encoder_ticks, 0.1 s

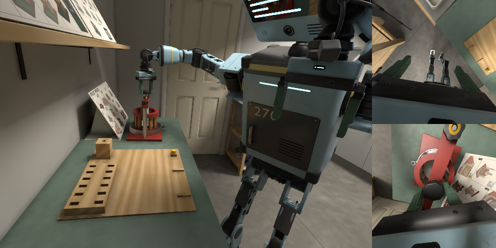R joints 71 113 -61 83 -76 88 -113, 211 -733 259, -1 1 -100, 100 -8 -1, 49. L joints 116 36 -67 108 107 -114 78, 401 159 384, 0 0 -100, 0 -100 0, 110. Torso joints 480. Base. Camera 852 258 494, -67 -66 -34, -72 69 8
2854,3337,1350,2993,1180,3050,767,49,3365,2454,1281,3277,3270,752,2931,110,480,0,0,2048

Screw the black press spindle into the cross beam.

2837,3339,1352,2995,1186,3038,1089,39,3361,2454,1279,3276,3267,753,2929,110,481,0,0,2048
